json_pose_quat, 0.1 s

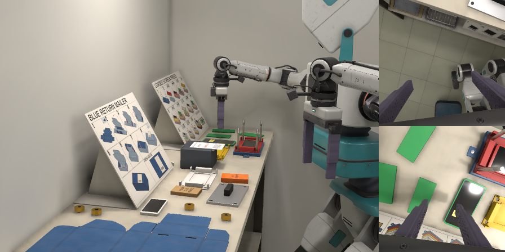R 312 -577 67, 0 1 -100, 24 97 1, 60. L 290 300 148, 0 0 -100, 0 -100 0, 128. Base. Camera 922 1548 561, -21 -95 -22, -98 21 1
{"right": {"position": [0.312, -0.577, 0.067], "rotation": [0.002, -0.121, -0.993, -0.006], "gripper": 0.060}, "left": {"position": [0.290, 0.300, 0.148], "rotation": [0.001, 1.000, 0.001, 0.000], "gripper": 0.128}, "base": [0.000, 0.000, 0.000]}

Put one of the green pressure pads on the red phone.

{"right": {"position": [0.302, -0.620, 0.060], "rotation": [-0.001, -0.220, -0.975, 0.000]}}
